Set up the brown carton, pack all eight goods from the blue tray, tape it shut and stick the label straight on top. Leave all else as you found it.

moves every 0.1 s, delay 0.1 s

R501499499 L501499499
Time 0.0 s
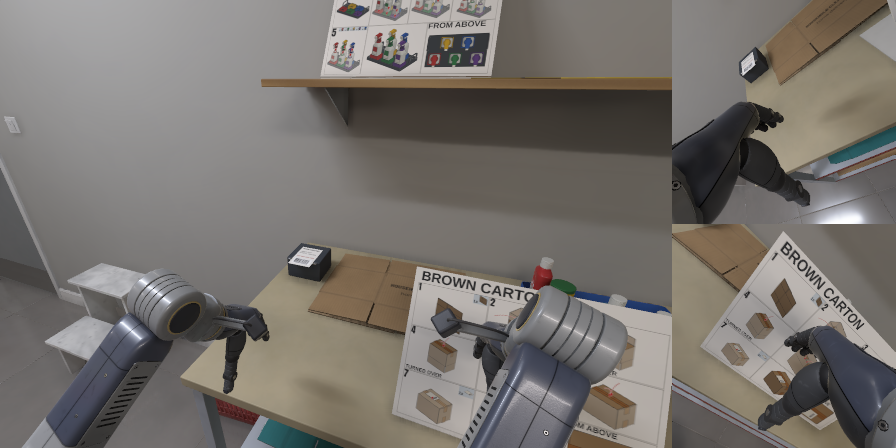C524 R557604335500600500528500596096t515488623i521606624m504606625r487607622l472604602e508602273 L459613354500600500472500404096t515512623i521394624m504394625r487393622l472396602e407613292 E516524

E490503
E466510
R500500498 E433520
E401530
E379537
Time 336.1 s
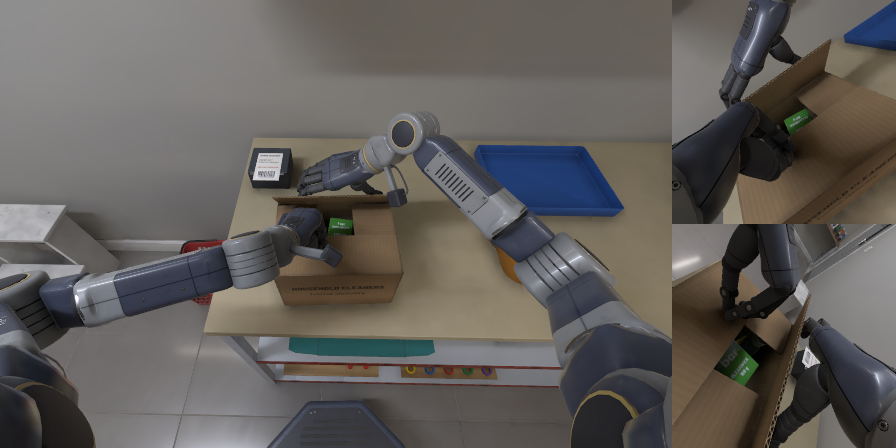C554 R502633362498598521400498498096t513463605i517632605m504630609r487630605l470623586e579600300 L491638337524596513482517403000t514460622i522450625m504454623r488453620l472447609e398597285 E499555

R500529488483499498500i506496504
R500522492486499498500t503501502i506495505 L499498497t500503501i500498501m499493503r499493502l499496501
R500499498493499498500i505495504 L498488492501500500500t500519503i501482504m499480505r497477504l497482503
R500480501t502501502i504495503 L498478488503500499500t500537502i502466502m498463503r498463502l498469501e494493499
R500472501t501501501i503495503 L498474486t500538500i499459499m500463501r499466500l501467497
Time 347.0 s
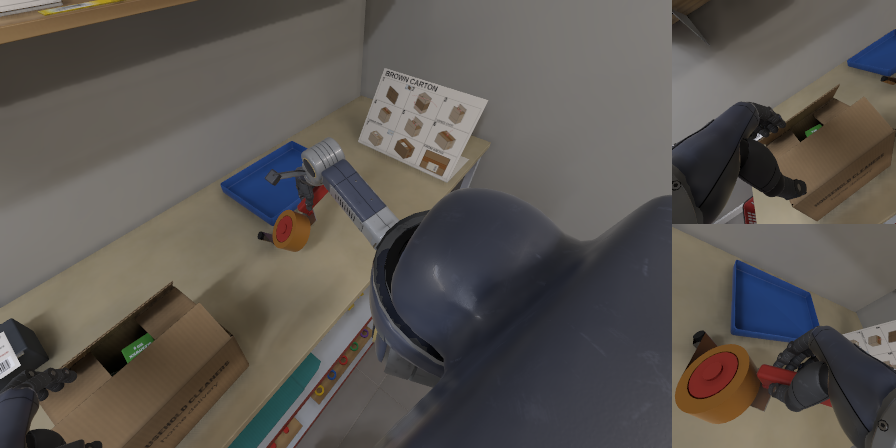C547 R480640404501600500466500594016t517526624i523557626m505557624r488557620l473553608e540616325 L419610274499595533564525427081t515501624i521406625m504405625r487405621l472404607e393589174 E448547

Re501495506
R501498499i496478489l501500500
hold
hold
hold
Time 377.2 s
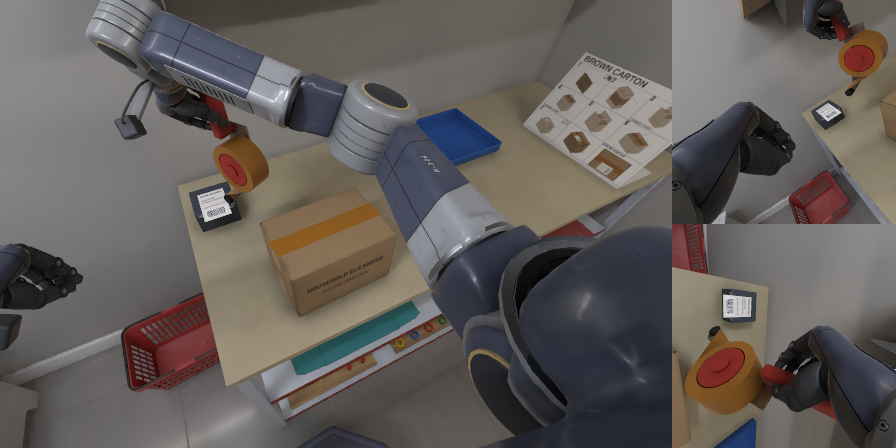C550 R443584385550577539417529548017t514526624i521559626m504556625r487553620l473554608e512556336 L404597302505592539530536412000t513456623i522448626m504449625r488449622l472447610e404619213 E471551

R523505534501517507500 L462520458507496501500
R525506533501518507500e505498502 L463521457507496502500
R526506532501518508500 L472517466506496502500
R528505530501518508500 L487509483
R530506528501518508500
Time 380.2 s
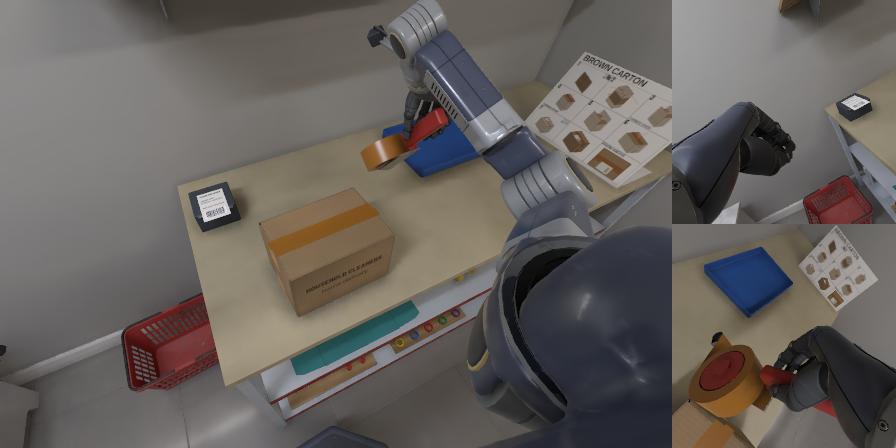C550 R542599397487599494576514564016t515526625i522559626m504556625r488553620l473554608e575579330 L385607283500586551536547419000t513456623i522449626m504449625r488449622l472447610e435632207 E471551

hold
hold
R500497497
R499497496t505538484r500497499 L500499496
R499497497500500501500
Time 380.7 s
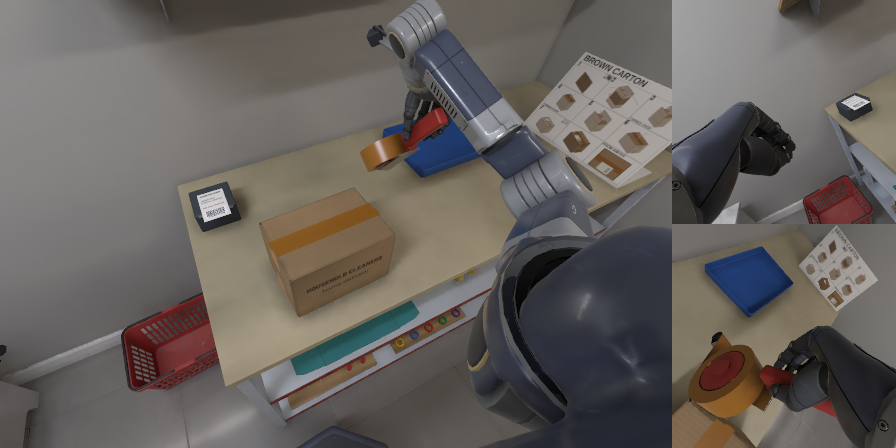C550 R542599397488599493576514564016t515526625i522559626m504556625r488553620l473554608e575578330 L385607282500586551536547419000t513456623i522449626m504449625r488449622l472447610e436632206 E471551

hold
hold
B500499500
R500497498501500501500 B500495500
B500489499
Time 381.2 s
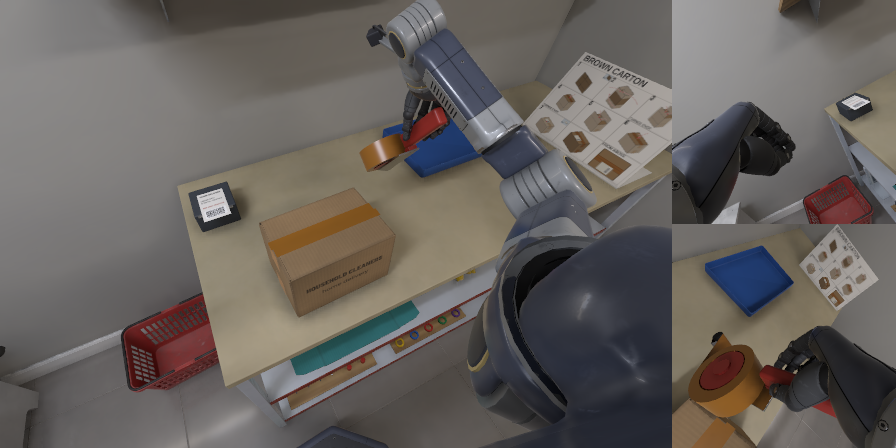C550 R542599397487599493576514564016t515526625i522559626m504556625r488553620l473554608e575578330 L385607282500586551536547419000t513456623i522449626m504449625r488449622l472447610e436632206 E471551

B501483499
B501477499
R503500501 B501471498
B500466497
B501461497
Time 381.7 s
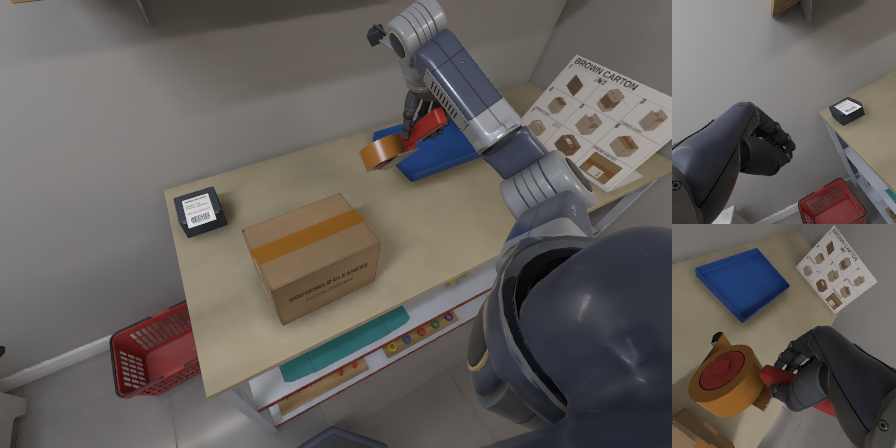C550 R542598397487599493576514564016t515526625i522559626m504556625r488553620l473554608e574578330 L385607282501586551536547419000t513456623i522449626m504449625r488449622l472447610e435632206 E471551

B501456497
B501452497
B501448497
Ri497473487 B501444497
Lt500499499 B501441496
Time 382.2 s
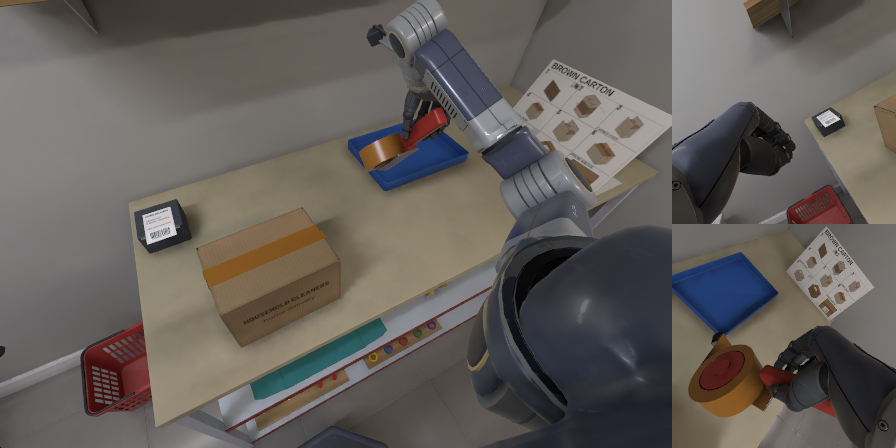C550 R542598397487599493576514564016t515526625i522559626m504556625r488553620l473554608e572579329 L385607282500586551536547419000t513456623i522449626m504449625r488449622l472447610e434632205 E471551

B501438496
B502436496
B502435496
B501434495
B501434495
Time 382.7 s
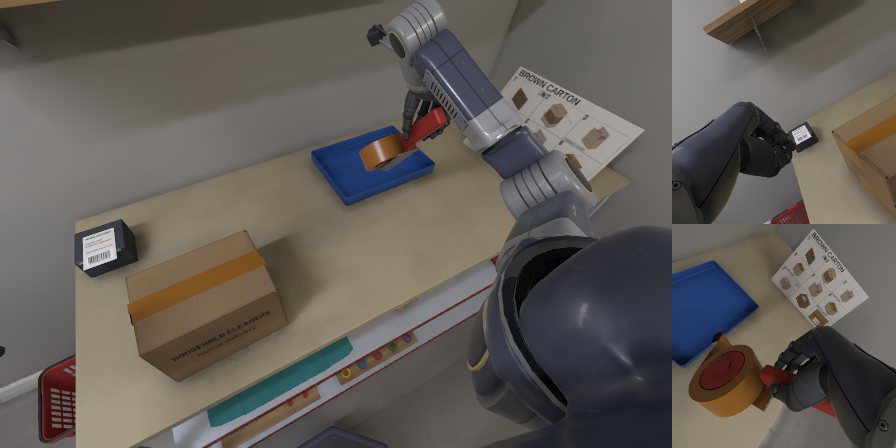C550 R542599397487599493576514564016t515526625i522559626m504556625r488553620l473554608e571578328 L385607282500586551536547419000t513457623i522449626m504449625r488449622l472447610e433632204 E471551

B501434496
B502435496
B502436496
B501438496
B501440496
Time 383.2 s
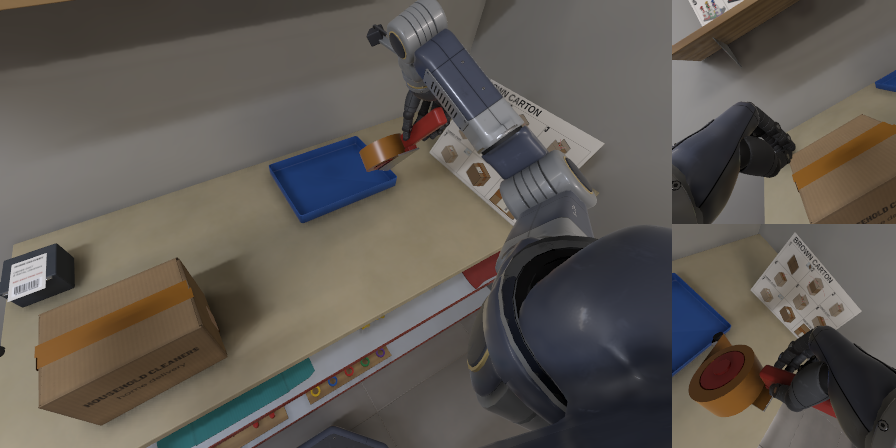C550 R541599397487599493576514564016t515526625i522559626m504556625r488553620l473554608e574578330 L385606282500586551536547419000t513457623i522449626m504449625r488449622l472447610e436632206 E471551

Lt500498500 B501443496
B501446496
B501450497
B501454497
B501459498
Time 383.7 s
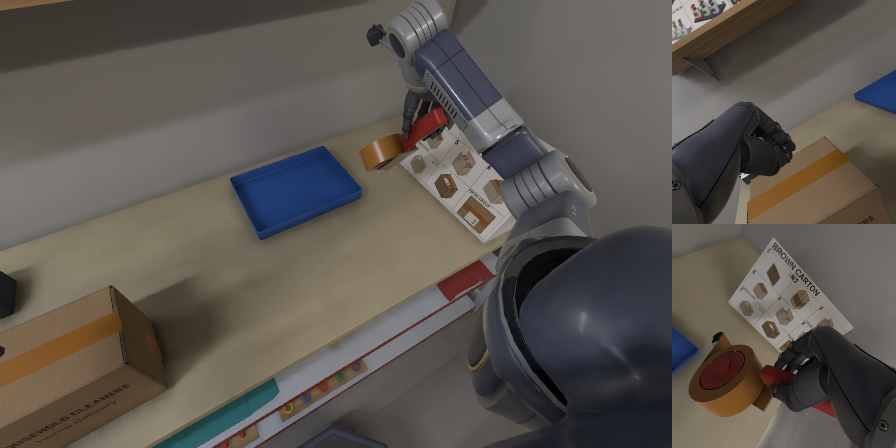C550 R541599397487599493576515564016t515526625i522559626m504556625r488553620l473554608e574578330 L385606282500586551536547419000t513456623i522449626m504449625r488449622l472447610e435632206 E471551

B501464498
B501470498
B501475498
Rt506538484i498473486r500498499 B500481499
B500487499
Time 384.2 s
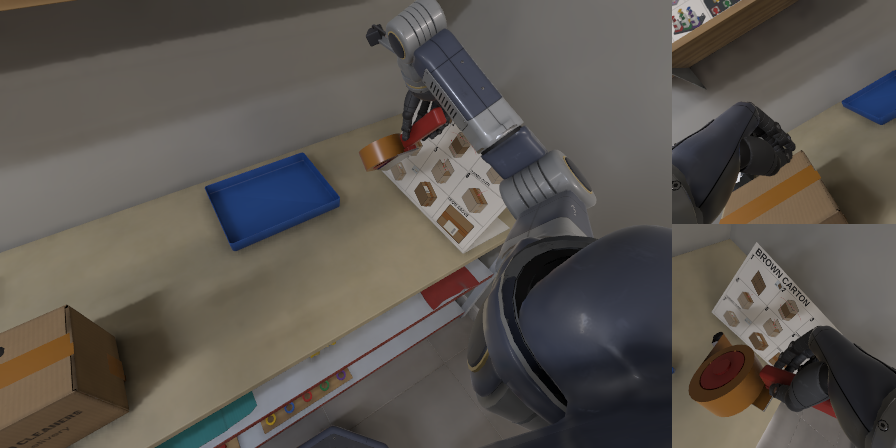C550 R541599397487599493576515564016t515526625i522559626m504556625r488552620l473554608e574578330 L385606282500586551536547419000t513456623i522449626m504449625r488449622l472447610e435632206 E471551

B500493499
hold
hold
Rt504538484i500474488
hold
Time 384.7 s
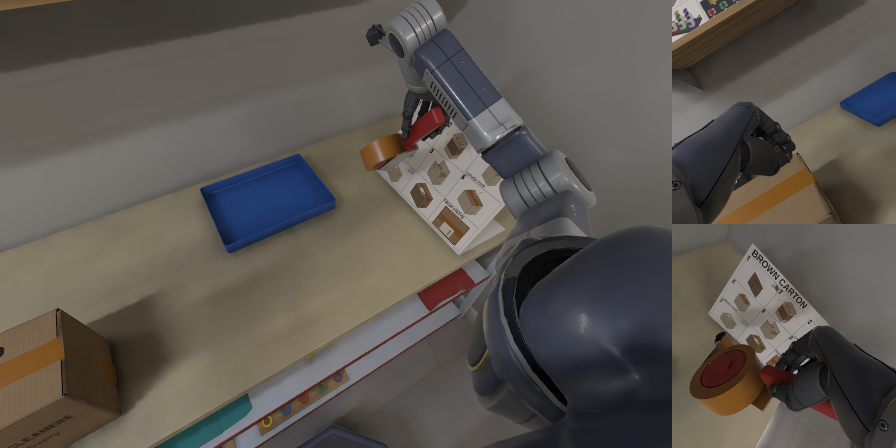C550 R541598397487599493576514564016t516526625i520559626m504556625r488552619l473554608e575578330 L385607282500586551536547419000t513456623i522449626m504449625r488449622l472447610e436632206 E471551

hold
E499500
E485499
R499497498 E462498
E443497
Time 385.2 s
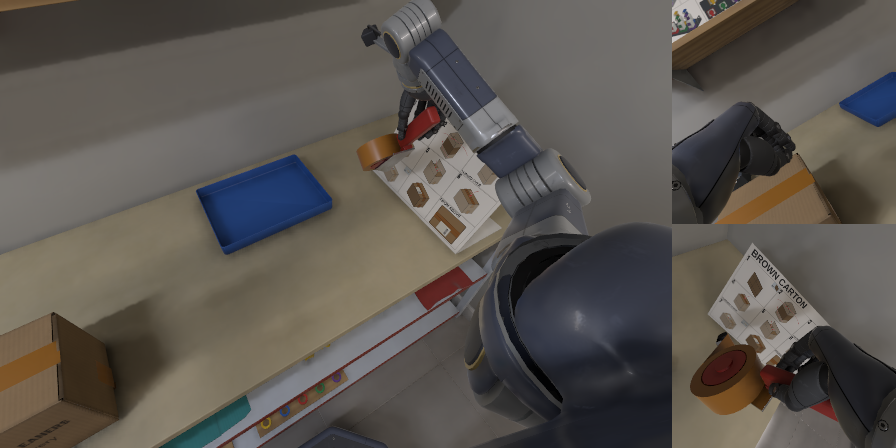C550 R536599398487599493574514566016t516526625i518559626m504556625r488552619l473554608e571578332 L384606278499586551538547421000t513456623i522449626m504449625r488449622l472447610e437632204 E470550

E443497
E461498
hold
Rt503538484i502475488r500499500
hold
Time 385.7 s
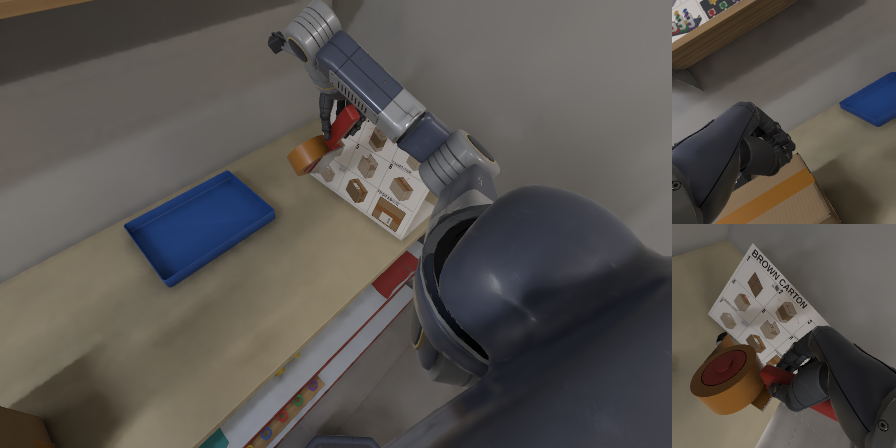C550 R499599402489599490557514581016t516526625i518559626m504556625r488552619l473554608e547579346 L376607252488586549555547431000t513456623i522449626m504449625r488449622l472447610e444632191 E457550

hold
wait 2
R496519500501499500500t502538484
R492541503501497500500
R491551504501496500500 Lt500499499
R491549504501497501500e498522491
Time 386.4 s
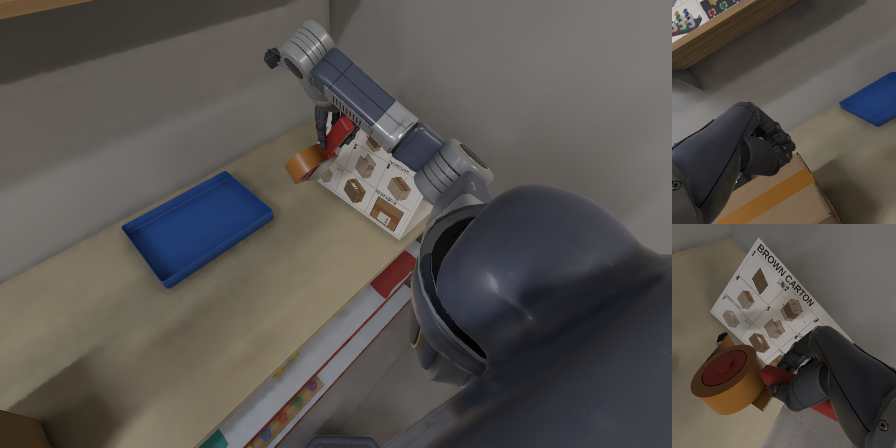C550 R495608403490599490555514582016t516526625i518559626m504556625r488552619l473554608e546584345 L376607251487586549555547431000t513456623i522449626m504449625r488449622l472447610e445632191 E456550

R491548503502497501500e498519492
R492546503502497500500e496519492
R495542500e496518492
R500536497t501538484e500516491
R512529487e511518485
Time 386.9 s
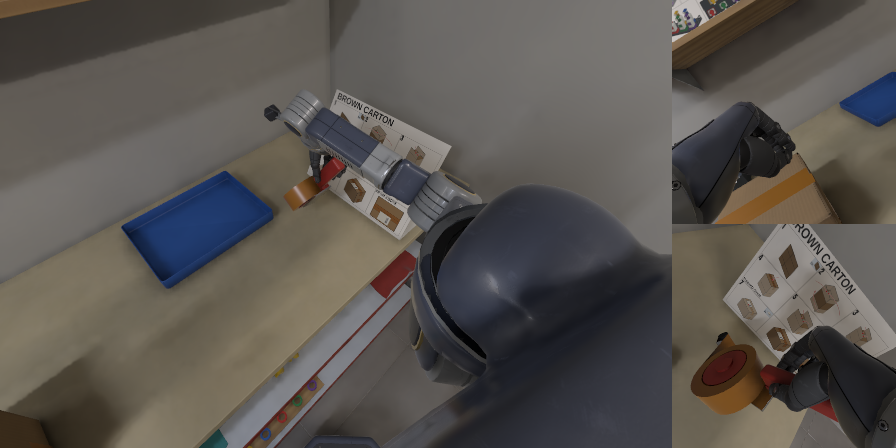C550 R491633405491599491551512585016t516526625i518559626m504556625r488552620l473554608e544595340 L376607251487586549555547431000t513457623i522449626m504449625r488449622l472447610e444632190 E456550

R522524477e522521478 Lt500498500
R525525473e524522475
R523529474
R520532477
R518536480
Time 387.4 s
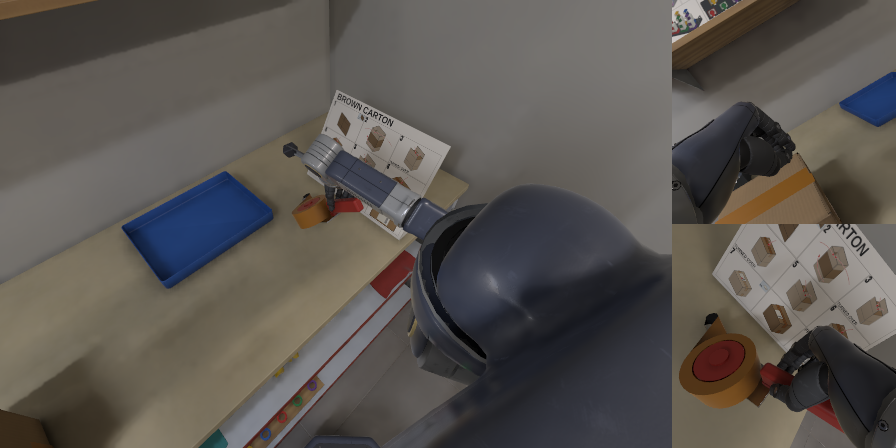C550 R501651396490599493551511585016t515526625i518558625m504556625r488552620l473554608e554607328 L376607251487586549555547431000t513457623i522449626m504449625r488449622l472447610e444632191 E456550

R515539482e509516476
R513539484e506513479
R511538488e502511482
R508535490t500529490i502480492m501493497e499509487
R505520494t500511498i501494498m500498499r500499500e499505494
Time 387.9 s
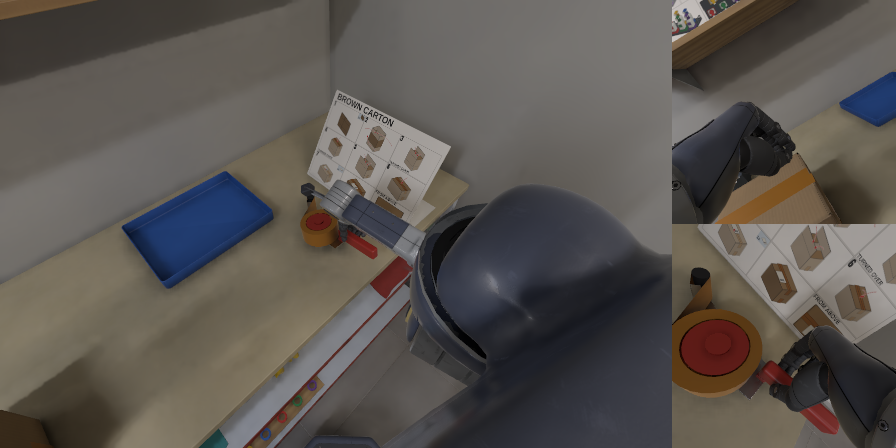C550 R508670387490599493551511585016t515526625i517558625m504556625r488552620l473554608e559616314 L376607251487586549555547431000t513457623i522449626m504449625r488449622l472447610e445632191 E456550

R502506497t500499500i500501500m500501500r500501500l500501500
Rt500499500i500503500m500502500r500503500l500502500
Rt500498499i500503500m500504500r500504500l500504500
Rt500497499i500504500m500504500r500505500l500505500
Rt500492499i501512500m500509499r500516501l499517501
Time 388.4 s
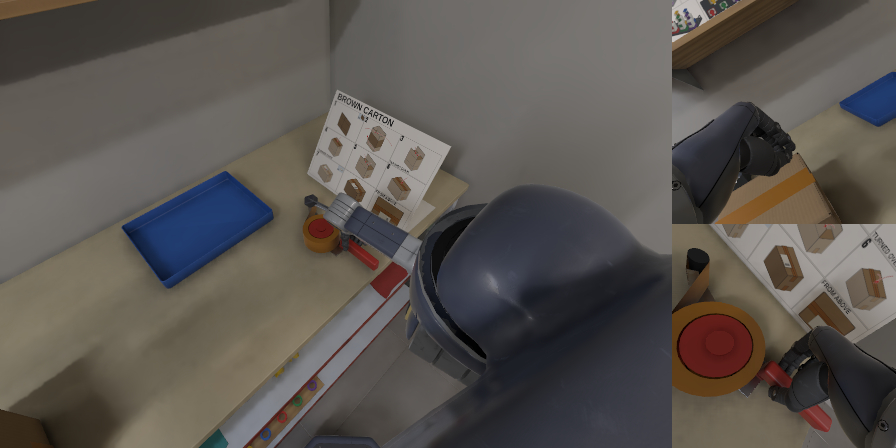C550 R510678386490599492551512585022t515523625i517561625m504559626r488555620l473556608e559617312 L376607251487586549555547431000t513457623i522449626m504449625r488449622l472447610e444632191 E456550

Rt500492500i501514500m500513500l499515502
Rt500496500i501511500m500510500r500512501l500513501
Rt500500501i503505500m500509500r500509501l500509500
Rt500502500
Rm500503500
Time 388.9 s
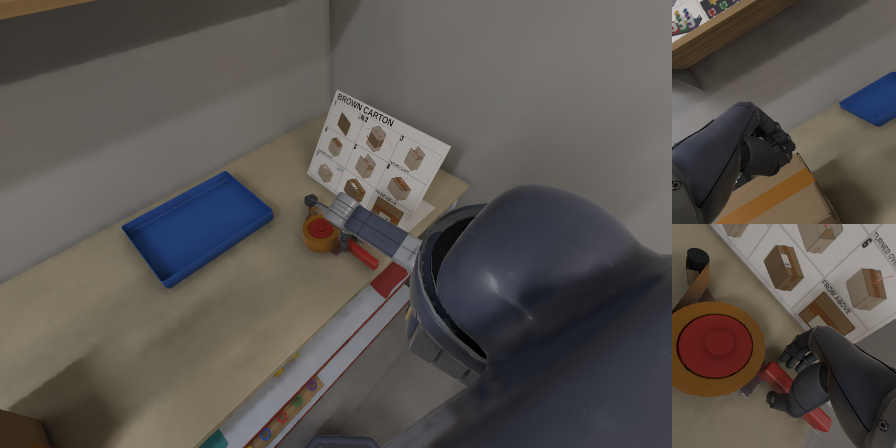C550 R510678386490599492550512585044t515516624i519576625m504573625r488573621l472576610e559617312 L376607251487586549555547431000t513457623i522449626m504449625r488449622l472447610e444632191 E456550

hold
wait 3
R500499500
R501500501
hold
hold
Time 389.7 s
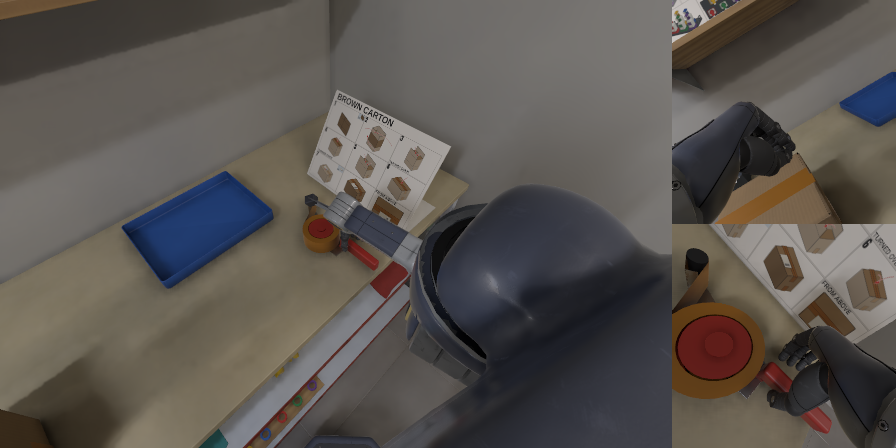C550 R510678386491599491551512585044t515517624i521576625m504576625r488576622l472579610e559617313 L376607251487586549555547431000t513457623i522449626m504449625r488449622l472447610e444632191 E456550

R500499499
hold
R500489499
R500472499
R501460499
R501457498e506489511
R500467498
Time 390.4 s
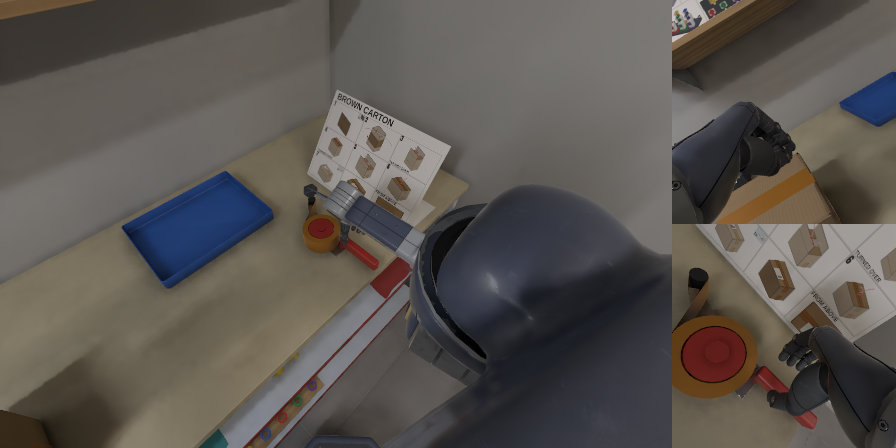C550 R510670386490599492551512585044t515517624i521576625m504576625r488576622l472579610e560616314 L376607251487586549555547431000t513457623i522449626m504449625r488449622l472447610e444632191 E456550

R500484499
hold
hold
R507479510502501503500 L481490494501497501500i500502500r500499500
R514458521503502507500 L461481489502494501500t500505501i501496501m500495501r499494500l499494500
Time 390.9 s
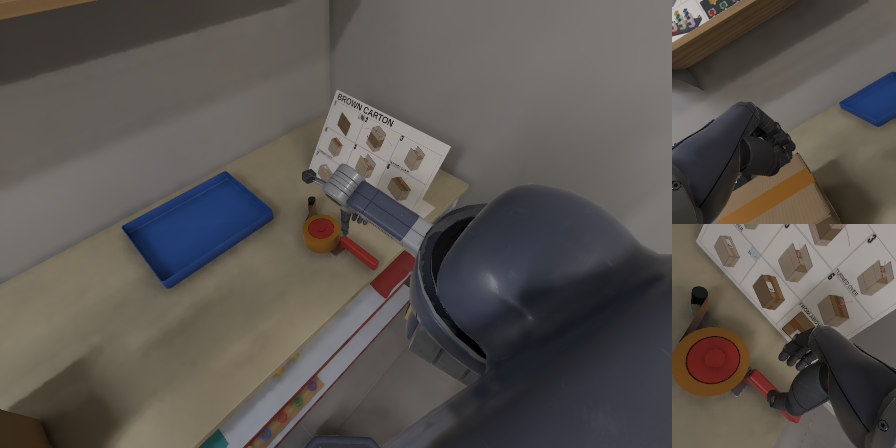C550 R510659386490599492551512585044t515517624i521576625m504576625r488576622l472579610e561613316 L376607251487586549555547431000t513457623i522449626m504449625r488449622l472447610e444632191 E456550

R518453529503503508500e511482514 L450486486501492500500t500517501i501486501m500489501r499486501l499488501
R519457534503504508500e509479518 L445496486499490498500t500524501i501477501m499476502r500483500l499479500
R519459537503505508500e505478519 L443498487497488496500t500519500i499486499m500483499r501482499l501484500
R519460537502506509500e502477519 L443496489495486496500i499490499m501490499
R519460536502508509500e500477519 L443496488495485496500t501504500i499496499r500494500l501495499
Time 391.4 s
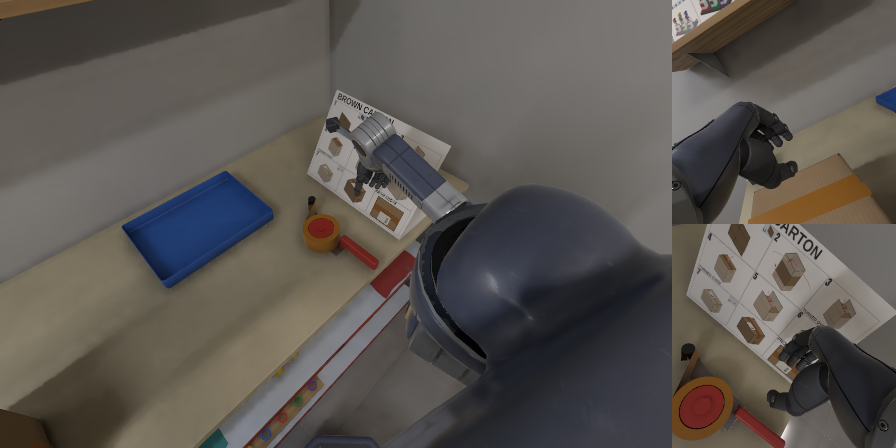C550 R518636403476597498554515583044t515517624i521576625m504576625r488576622l472579610e566604324 L349601245482587545567545441034t513478624i523429627m503428627r487431622l471428610e423622179 E456550

R520460536502509510500e499476519 L443498487495486497500t501501500
R522461537503510511500e498477518 L443498486495486497500
R525465538505510511500e497478516 L448498487495487498500
R528471539506510511500e497481513 L468499492497492500500t501500501i499500500
R531475541507510512500e496481513 L490500496
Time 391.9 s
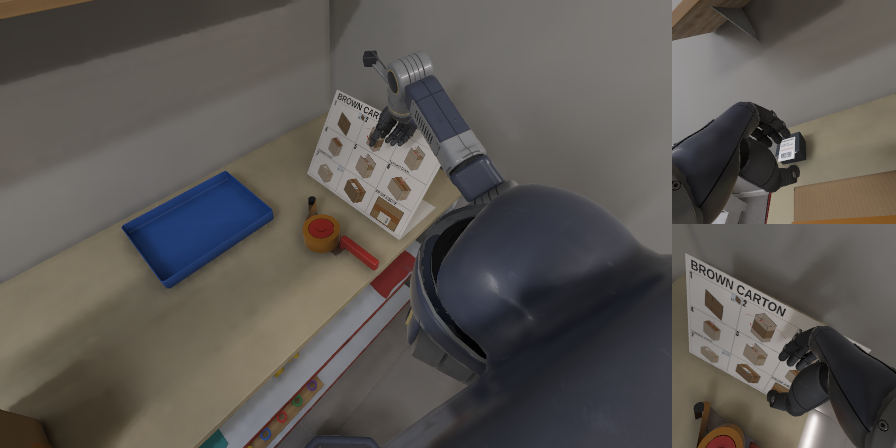C550 R529615424458591508564523574044t515517624i521576625m504576625r488576622l472579610e566591333 L318600238479592532583534456040t514481624i522426626m504426626r487425622l472423609e404608177 E456550

R534478541508510512500e495482512
R533481538508510511500e494482511 L502500498500499500500t501499500
R521490522506506507500
R507497507
L500500499
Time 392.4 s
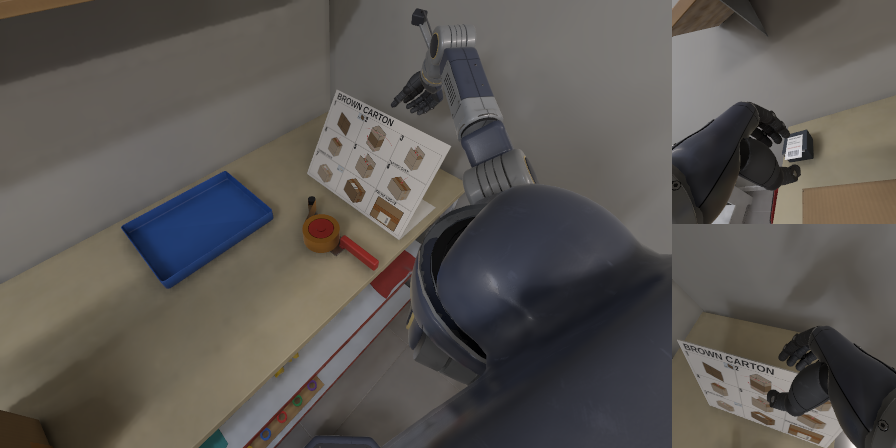C550 R543604444444579525569528566044t515517624i521576625m504576625r488576622l472579610e563582339 L315600237478593530584534458040t515481625i521426626m504426626r487425622l472423609e402607177 E456550

hold
hold
hold
L501500500
R501499498
